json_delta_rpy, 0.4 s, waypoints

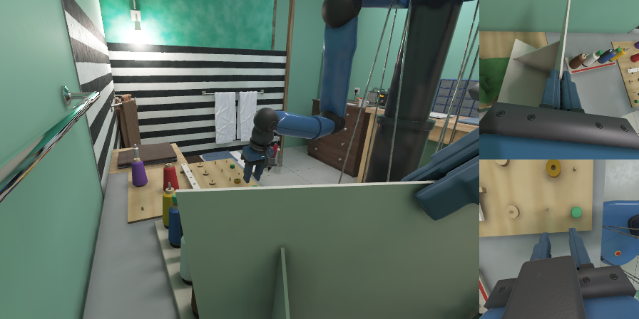R 333 -345 85, -9 -28 -96, -95 33 0, 33. L 710 133 353, 41 -60 -69, -70 -69 18, 7. Base. Camera 937 132 443, -70 -62 -36, -67 74 2

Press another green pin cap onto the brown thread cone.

{"right": {"position": {"x": -46.5, "y": -16.8, "z": -13.2}, "rotation": {"roll": -0.6, "pitch": 0.4, "yaw": -10.8}}, "left": {"position": {"x": -0.3, "y": 0.1, "z": 0.8}, "grip": 0.00}}
